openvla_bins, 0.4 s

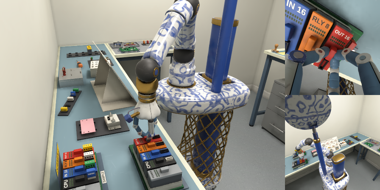R 17 150 799, 1 91 42, -30 -40 87, 6, tips 0 -14 145, 5 8 143, -5 8 143. Base. Camera 578, 0 -89 -45

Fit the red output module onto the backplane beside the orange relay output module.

128 124 126 128 128 128 0 128 112 139 142 139 143 114 140 143 128 128 128
